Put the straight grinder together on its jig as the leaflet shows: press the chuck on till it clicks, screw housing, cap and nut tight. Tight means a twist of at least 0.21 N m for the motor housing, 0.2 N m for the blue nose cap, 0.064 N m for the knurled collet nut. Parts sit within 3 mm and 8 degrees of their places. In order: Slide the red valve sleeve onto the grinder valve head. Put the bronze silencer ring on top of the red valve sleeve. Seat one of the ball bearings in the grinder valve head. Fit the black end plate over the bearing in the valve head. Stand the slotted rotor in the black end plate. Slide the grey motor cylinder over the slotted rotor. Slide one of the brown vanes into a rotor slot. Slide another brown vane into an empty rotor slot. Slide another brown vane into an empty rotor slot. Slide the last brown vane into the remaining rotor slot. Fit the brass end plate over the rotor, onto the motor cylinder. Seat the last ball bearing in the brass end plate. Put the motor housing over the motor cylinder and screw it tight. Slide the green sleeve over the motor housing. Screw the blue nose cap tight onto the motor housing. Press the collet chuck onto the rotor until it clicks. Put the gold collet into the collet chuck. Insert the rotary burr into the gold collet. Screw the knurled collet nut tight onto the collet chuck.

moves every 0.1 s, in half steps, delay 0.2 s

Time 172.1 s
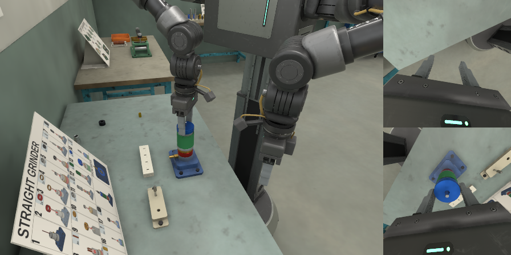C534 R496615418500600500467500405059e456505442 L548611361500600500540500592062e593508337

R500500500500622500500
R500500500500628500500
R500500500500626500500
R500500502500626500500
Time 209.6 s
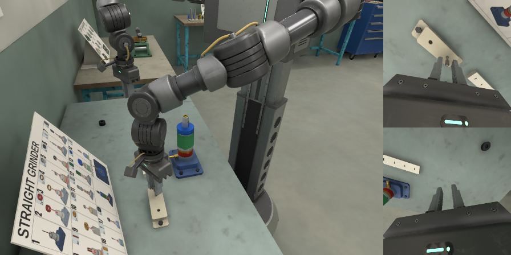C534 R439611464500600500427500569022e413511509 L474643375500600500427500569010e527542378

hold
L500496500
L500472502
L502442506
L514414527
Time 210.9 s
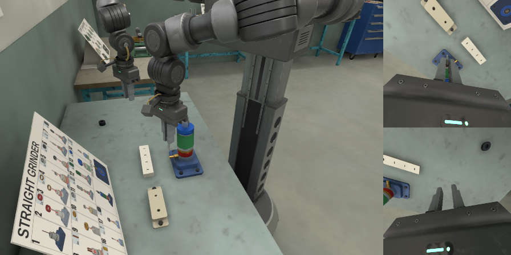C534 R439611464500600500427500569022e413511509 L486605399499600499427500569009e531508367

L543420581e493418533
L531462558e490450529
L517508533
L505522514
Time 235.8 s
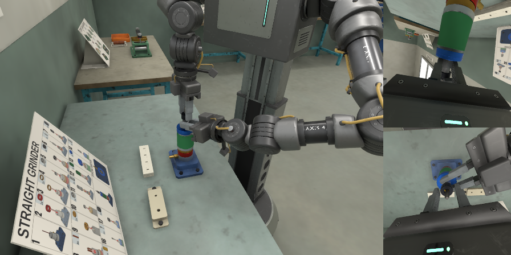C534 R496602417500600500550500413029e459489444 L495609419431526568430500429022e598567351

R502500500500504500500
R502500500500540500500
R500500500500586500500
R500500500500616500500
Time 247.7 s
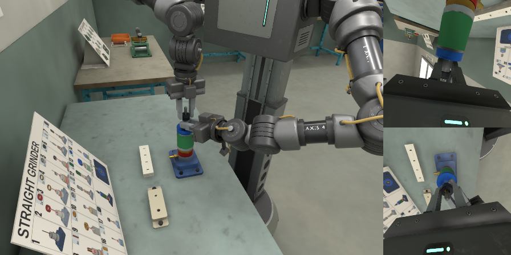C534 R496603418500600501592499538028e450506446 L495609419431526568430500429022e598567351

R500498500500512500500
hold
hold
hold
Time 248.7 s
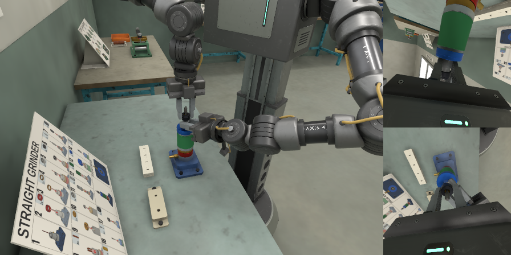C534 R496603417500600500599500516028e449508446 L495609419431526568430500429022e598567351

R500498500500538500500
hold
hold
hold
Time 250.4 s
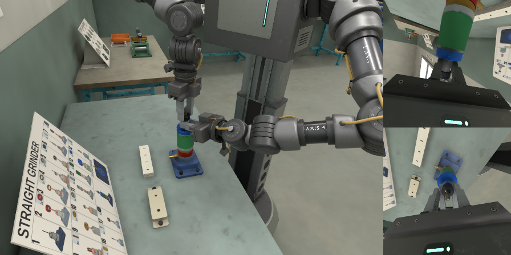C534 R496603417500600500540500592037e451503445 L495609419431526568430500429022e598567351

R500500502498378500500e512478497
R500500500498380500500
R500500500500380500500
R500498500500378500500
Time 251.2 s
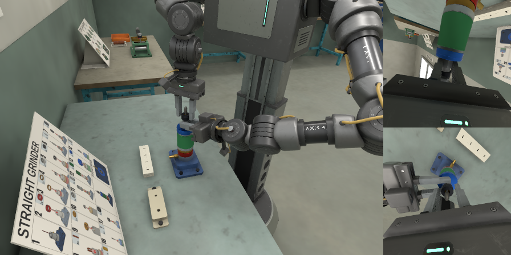C534 R496603417500600500404500528037e456494444 L495609419431526568430500429022e598567351

R500498500498378500500e518476497
R502500500498378500500e506490500
R500500502500378500500
R500500502500378500500
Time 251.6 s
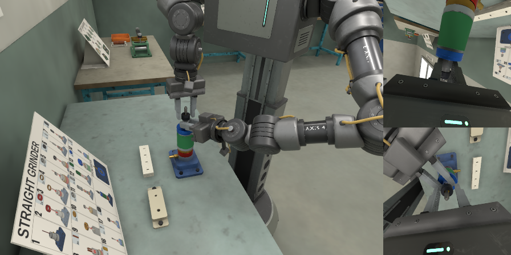C534 R496603417500600500415500447037e459490443 L495609419431526568430500429022e598567351

R500498500500378500500e498502500
R500500500500380500500
R500500500500380500500
R500500500500396500500e498502500
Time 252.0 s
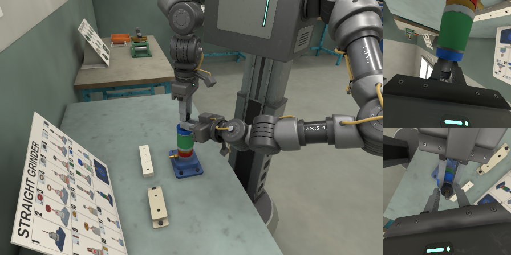C534 R496603417500600500484500401037e459491443 L495609419431526568430500429022e598567351

R502500502500426500500e488512503
R500500502500458500484
R500498500500482500500
hold
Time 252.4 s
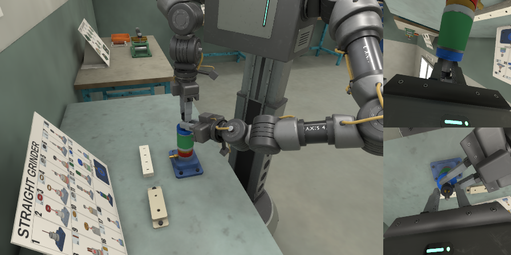C534 R496603418500600500539500408037e458491444 L495609419431526568430500429022e598567351

hold
hold
hold
R500500500500516500500
R500500500500546500490
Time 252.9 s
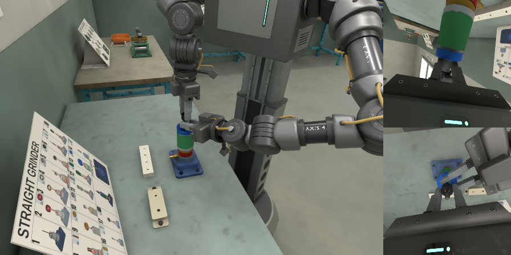C534 R496603418500600500540500409028e458491444 L495609419431526568430500429022e598567351

R500500500500568500500
R500500500500578500500
R500500500500578500500
R500500500500578500500
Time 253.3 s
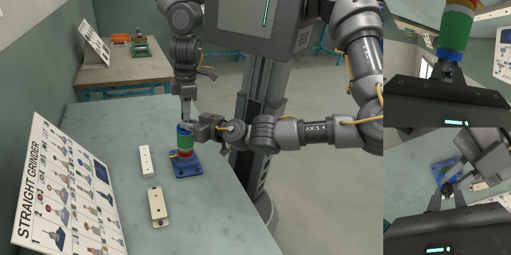C534 R496603418500600500508500400028e456493444 L495609419431526568430500429022e598567351

R500500500500578500500
R502500500500580500500
R500500500500472500500
hold
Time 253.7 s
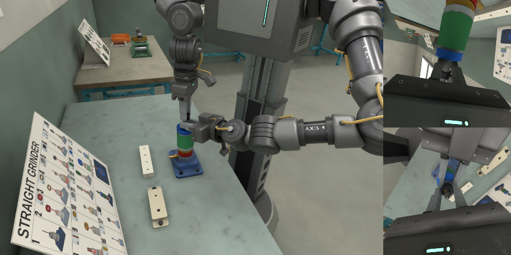C534 R496603418500600500456500410029e454497445 L495609419432526568429500429022e598567350

hold
hold
hold
R500500500500518500500
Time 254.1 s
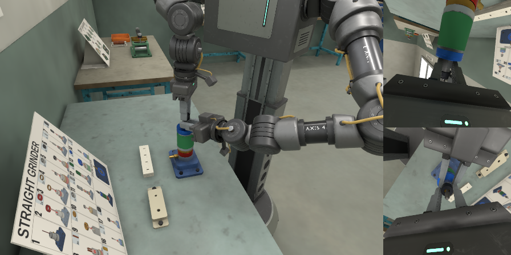C534 R496603418500600500473500404028e455496444 L495609419431526568430500429022e598567351

R500500500500534500500
R500500500500544500500
R500500500500544500500e500502500
R500500500500536500500
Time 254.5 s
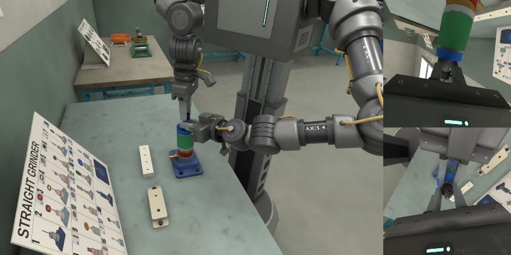C534 R496603418500600500459500409028e454497445 L495609419431526568430500429022e598567351

R500500500500524500500
R500500500500514500500
hold
hold
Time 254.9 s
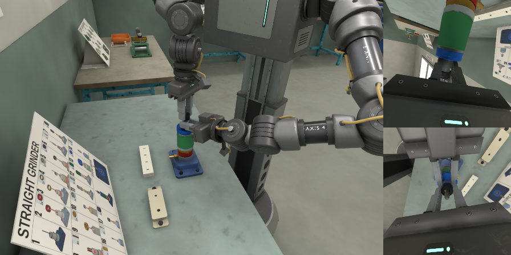C534 R496603418500600500441501420028e454497445 L495609419432526568430500429022e598567350

R500500500498502500510 L500500500500498500518
R500494500 L504498498
R500472500 L519492482
R500444500 L535486465498500498500
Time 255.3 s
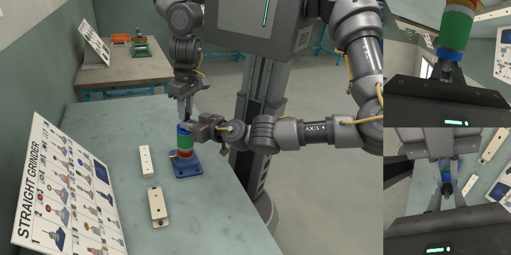C534 R496603418500600500439500420035e454497445 L495609419432526568430500429022e598567350

R502416500500500502500 L550480450489500489500
R502400500 L558474443478500478500
R502394502 L563470439465500467500
R498394502 L565470439458502457500
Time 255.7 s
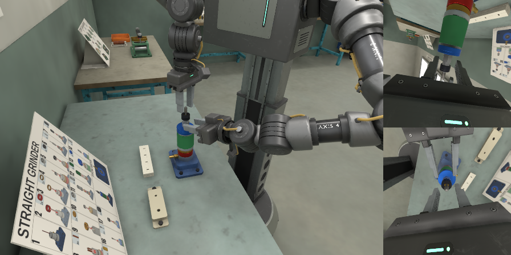C534 R496591417500600499439499421038e454485449 L502606411433533566430500429040e607558346

R498412502 L558474443461500459500e497394466
R498434502 L544478452467500467500e490412475
R500464500 L526488472480500480500e487448487
Le490478495
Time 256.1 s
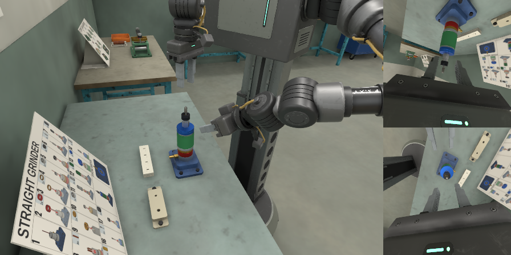C534 R496571418500600499439499421038e454472456 L515601399445564554430500428040e609538339

hold
hold
hold
hold
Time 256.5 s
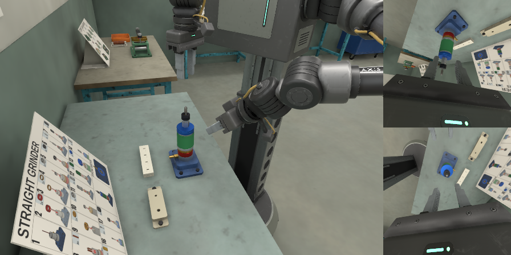C534 R496568418500600500439500421038e455471456 L517600397449570550430500428040e607535338

hold
L500500502
L500500502
hold
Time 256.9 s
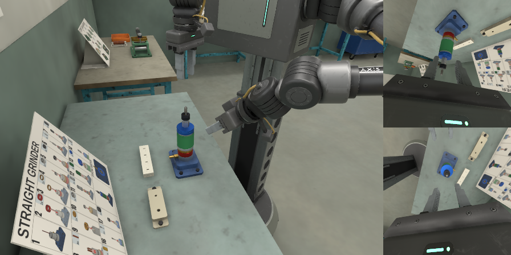C534 R496568418500600500439500421038e455471456 L517600397449571550430500429040e607535338

hold
hold
hold
hold
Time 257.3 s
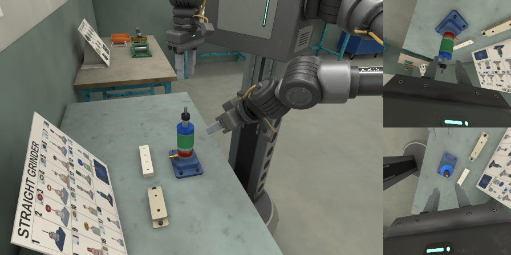C534 R496568418500600500439500421038e455471456 L517600397449570550430500429040e607535338

hold
hold
hold
hold
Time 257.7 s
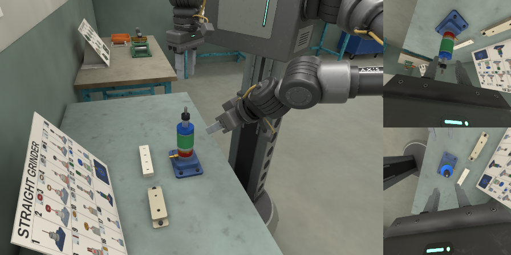C534 R496568418500600500439500421038e455471456 L517600397449570550430500429040e607535338

done
